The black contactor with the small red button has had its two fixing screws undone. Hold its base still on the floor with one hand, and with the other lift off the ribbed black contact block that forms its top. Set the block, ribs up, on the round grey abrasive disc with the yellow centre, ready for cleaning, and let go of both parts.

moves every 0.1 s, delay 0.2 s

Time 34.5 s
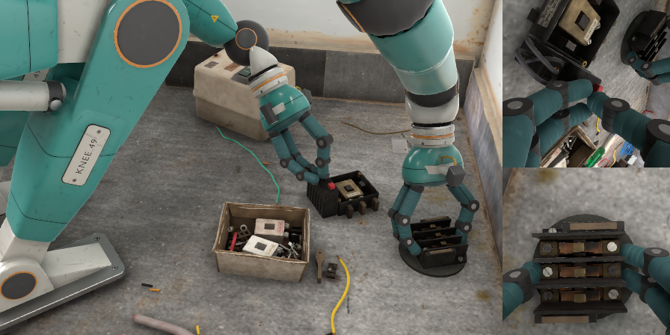C538 R568656408508591460402500480063t500455645i512535647m488535647e532552387 L525644432548569446564430467001t500512645i512494645m488494646e438565487

R500495501t500497500i500504500m500505500 L488478510i500476499
R500488502t500489500i500515500m500516500 L485476512t500506500i500489499
R499482504t500483500i500523500m500522500 L482477513i500496499
R498476506501503500500t500476500i500525500m500527500 L480478514t500499500i500501500
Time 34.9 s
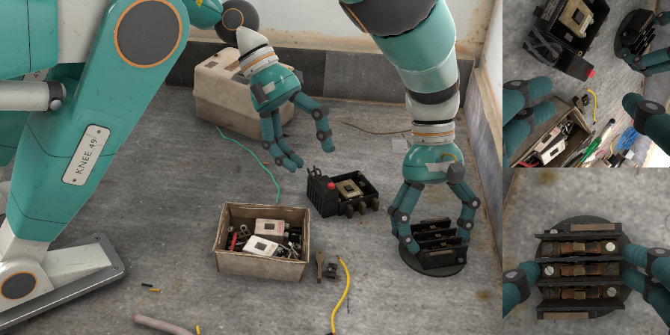C538 R568655409508591460402500480071t500451645i512539647m488539647e532552386 L521636436548569446564431467060t500540646i512461647m488465647e430567493

R497474507502507499500i500524499m500524499 L479480514t500499500i500502500
R496475506503512498500m500515499 L478482514
R495477507504516498500t500496500 L477483515
R494479508505517498500i500503500m500502500 L476484516t500499500i500501500
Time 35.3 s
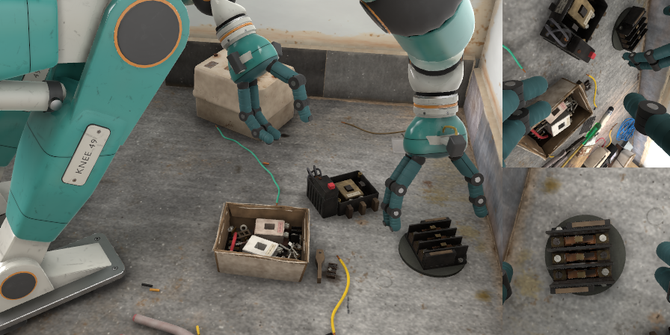C538 R567644411507592461401502488126t500427646i512569647m488570647e536548379 L512627443548570446564431467061t500540646i512461647m488462647e418568500

R491481508505517498500 L476485516
R489483509505517497500 L475486515
R486485511505518497500 L475487515
R484488511505518498500 L479489513
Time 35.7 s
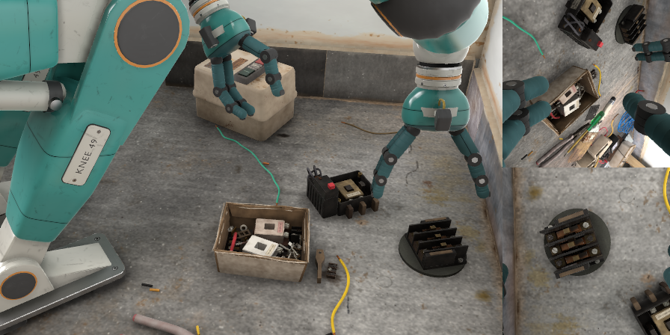C538 R563635415501595467401506514126t500424646i512575646m488574646e537546373 L501620450548569446564430467061t500540646i512461647m488462647e406566507

R482490511505517498500 L483491511
R481492511505517497500 L487494508
R480495511505517497500 L491496505
R480497512505517497500 L495498503
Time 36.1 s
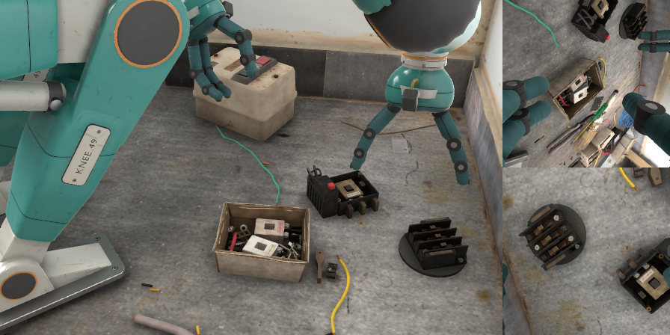C538 R556630420497597475409507540126t500424646i512574647m488574646e535547368 L492615456548569446564430467060t500539646i512461647m488462647e396563513

R480498512505518497500
R479500511505518498500
R479501511505517498500
R479503511506517497500
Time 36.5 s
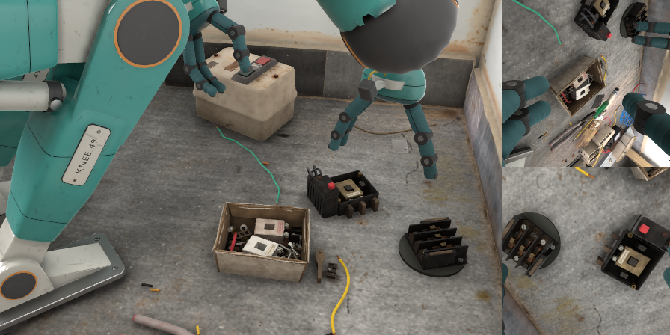C538 R547628425496599484423507564126t500424646i512574647m488574646e530550365 L490614457548569446564430467060t500539646i512461647m488462647e393562514

R479505511506517497500
R479506511505517497500
R481507510505517497500
R483508508505515498500
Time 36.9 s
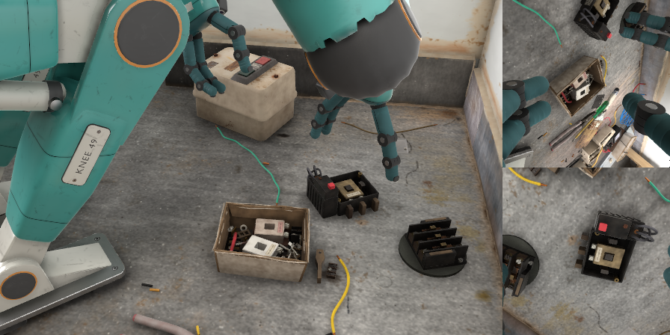C538 R537630430497600493443504582126t500424646i512574647m488574646e523555363 L490614457548569446564430467060t500539646i512461647m488462647e393562514

R486509506503512498500
R489512505502507498500
R492513503501503499500
R496508502
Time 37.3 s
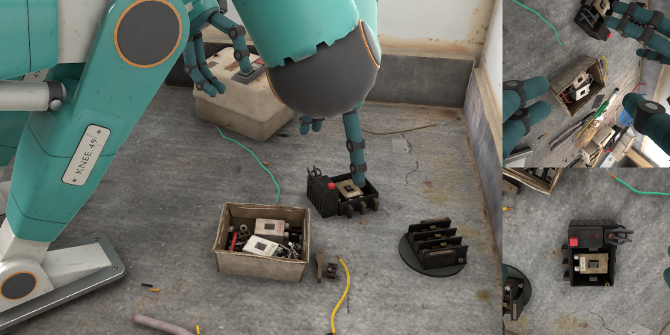C538 R531634434500600500462500592126t500424646i512574647m488574646e515560362 L490614457548569446564430467060t500539646i512461647m488462647e393562514

hold
hold
R509507505t500505500i500495500m500495500
R517515509t500513500i500488500m500487500
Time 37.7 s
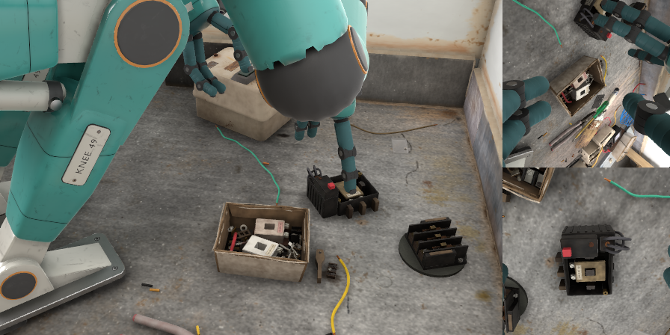C538 R529637435500600500463500593126t500424646i512574647m488574646e512561363 L490614457548569446564430467060t500539646i512461647m488462647e393562514

R518523509i500488500m500488500
R514529507500501500500t500509499i500489500m500489500
R509531504t500507500i500489500m500488500
R504529502t500506500i500489500m500488500
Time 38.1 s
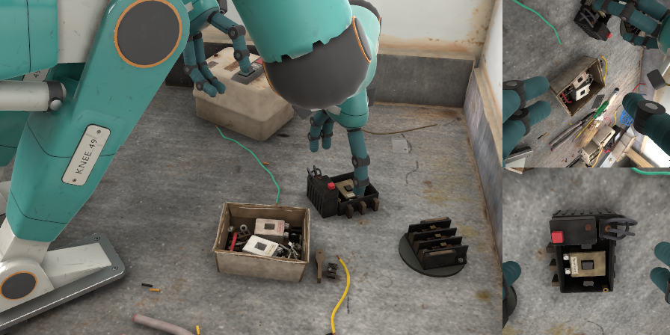C538 R535644438500600500463500593108t500436646i512562647m488562647e514562369 L490614457548569446564430467060t500539646i512461647m488462647e393562514

R502522501t500506500i500489500m500488500
R500515500t500506500i500489500m500488500
R500509500t500507500i500489500m500488500
R499505500t500495500i500489500m500488500
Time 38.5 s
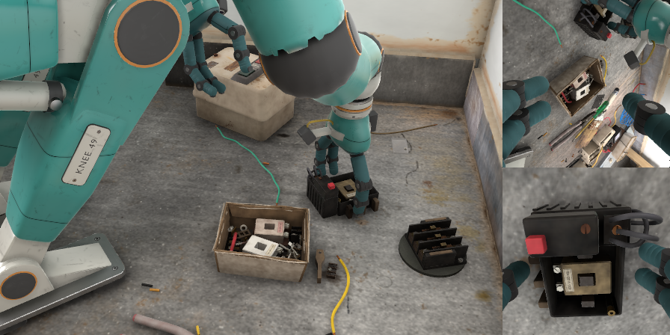C538 R537656439500600500464500593088t500444646i512549647m488548647e513563376 L490614457548569446564430467060t500539646i512461647m488462647e393562514

R499502501i500488500m500488500
R500501500i500488500m500501500
Ri500488500m500503500
Rt500517500i500495499m500494499
